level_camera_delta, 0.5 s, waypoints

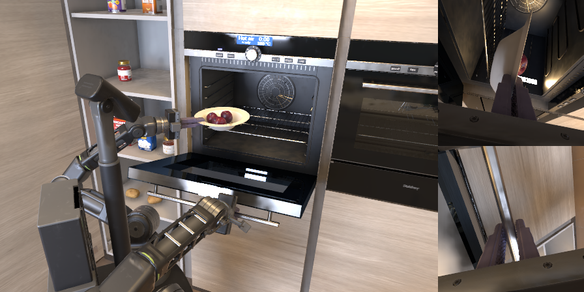R 54 647 892, 28 57 77, -21 82 -53, 18. L -69 469 1265, 90 6 44, 6 -100 2, 4. Camera 1640, 0 41 91, 100 -1 0

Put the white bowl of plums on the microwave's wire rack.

R501501501498500500491 L591513580502501498496
